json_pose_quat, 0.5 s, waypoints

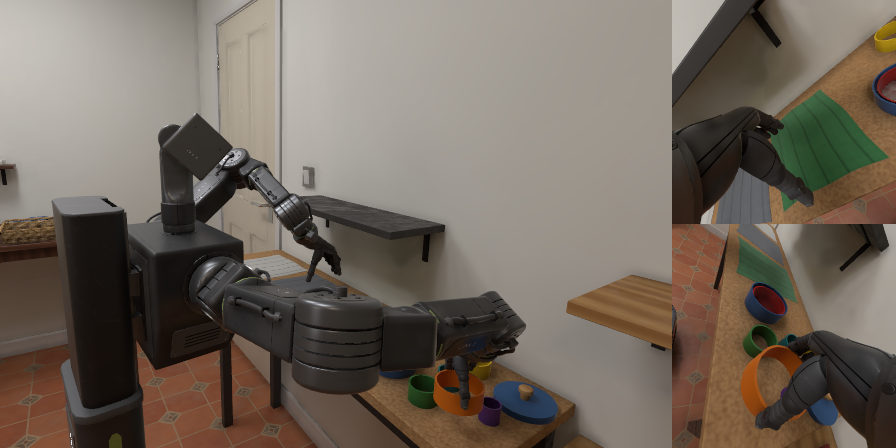R 389 -459 87, -1 0 -100, 68 74 -1, 81, tips 12 -9 103, 18 89 104, 4 87 105, -11 84 102, -23 84 88. L 415 -24 171, 0 0 -100, -100 0 0, 81, tips 13 10 103, 18 -89 104, 3 -90 105, -11 -90 102, -24 -88 86. Base. Camera -205 -803 519, 63 75 -20, 77 -64 3
{"right": {"position": [0.389, -0.459, 0.087], "rotation": [0.002, -0.363, -0.932, 0.002], "gripper": 0.081, "thumb": [0.012, -0.009, 0.103], "index": [0.018, 0.089, 0.104], "middle": [0.004, 0.087, 0.105], "ring": [-0.011, 0.084, 0.102], "little": [-0.023, 0.084, 0.088]}, "left": {"position": [0.415, -0.024, 0.171], "rotation": [0.000, -0.707, 0.707, 0.002], "gripper": 0.081, "thumb": [0.013, 0.010, 0.103], "index": [0.018, -0.089, 0.104], "middle": [0.003, -0.090, 0.105], "ring": [-0.011, -0.090, 0.102], "little": [-0.024, -0.088, 0.086]}, "base": [0.000, 0.000, 0.000]}

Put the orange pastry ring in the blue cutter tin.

{"right": {"position": [0.413, -0.375, 0.089], "rotation": [0.002, -0.445, -0.895, -0.002], "gripper": 0.070, "thumb": [0.011, -0.007, 0.103], "index": [0.018, 0.087, 0.105], "middle": [0.003, 0.083, 0.105], "ring": [-0.011, 0.082, 0.102]}, "left": {"rotation": [0.000, -0.707, 0.707, 0.001]}}
